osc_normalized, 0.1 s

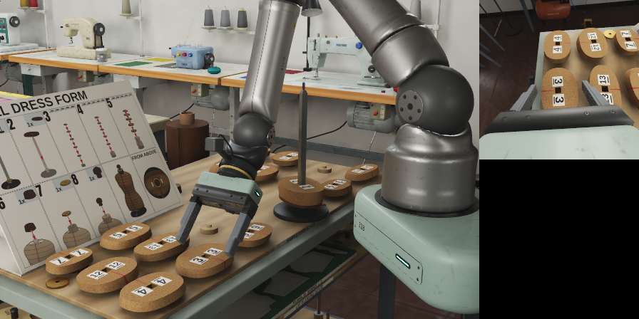R 384 -116 56, 52 48 -71, 68 -73 0, 90. Base. Camera 580 881 492, -24 -93 -27, -97 25 -1

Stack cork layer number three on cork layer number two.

[0.005, 0.004, -0.043, 0.000, 0.000, 0.000, -0.64, 0.000, 0.000, 0.000]
